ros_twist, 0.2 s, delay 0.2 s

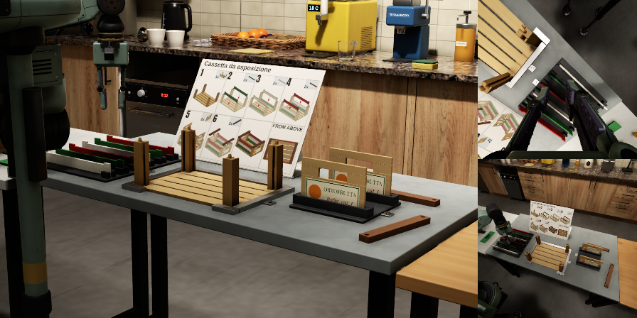R 584 152 190, 0 0 -100, -69 72 0, 29. Base. Camera -775 -1318 522, 77 60 -24, 62 -79 1

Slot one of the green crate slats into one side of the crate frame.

twist: {linear: {x: 0.015, y: 0.098, z: -0.026}, angular: {x: -0.01, y: 0.02, z: 0.70}}
gripper: {position: 0.026}
cmd_vel: {linear: {x: 0.000, y: 0.000}, angular: {z: 0.00}}
